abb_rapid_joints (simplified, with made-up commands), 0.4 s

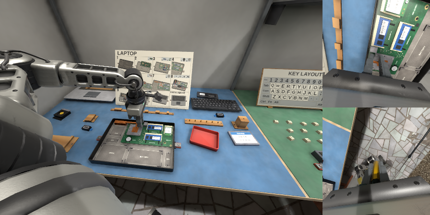R joints 97 78 -71 132 -70 108 81, 290 -290 195, 0 0 -100, -39 -92 0, 16. L joints 107 79 -118 120 -92 79 -20, 352 341 39, 0 -1 -100, -87 -50 0, 16. Torso joints 300. Base. Head 36 39. Camera 110 50 423, 63 46 -63, 59 -81 0
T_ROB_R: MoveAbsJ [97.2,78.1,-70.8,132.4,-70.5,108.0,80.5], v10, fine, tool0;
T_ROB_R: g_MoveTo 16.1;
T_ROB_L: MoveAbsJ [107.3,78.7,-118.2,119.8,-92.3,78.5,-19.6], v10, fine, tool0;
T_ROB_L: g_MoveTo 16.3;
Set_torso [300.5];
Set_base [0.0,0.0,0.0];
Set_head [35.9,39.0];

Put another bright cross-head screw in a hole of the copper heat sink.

T_ROB_R: g_MoveTo 0.0;
T_ROB_L: MoveAbsJ [108.9,79.3,-116.4,120.2,-90.6,81.4,-19.9], v50, fine, tool0;
Set_base [0.1,0.0,0.0];
